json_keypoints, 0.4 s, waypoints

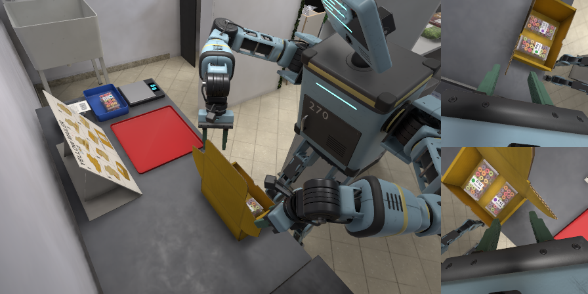R 537 -130 1074, 17 28 -94, 83 -55 -2, 53. L 581 176 1101, 7 -43 -90, -99 -15 0, 52. Base. Camera 936 369 1734, -45 -53 -72, -81 58 9
{"right": {"points": [517.1, -163.8, 1187.6, 507.1, -109.8, 1074.8, 567.7, -150.2, 1073.7]}, "left": {"points": [573.4, 227.3, 1208.6, 545.8, 170.0, 1100.6, 617.0, 181.1, 1100.6]}, "base": [0.0, 0.0, 0.000]}

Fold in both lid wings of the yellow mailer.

{"right": {"points": [579.0, -221.9, 1211.7, 551.1, -167.7, 1102.9, 618.8, -174.9, 1103.2]}, "left": {"points": [581.5, 225.0, 1212.4, 552.6, 170.1, 1104.1, 621.2, 176.7, 1104.3]}, "base": [-0.2, 0.0, 0.000]}
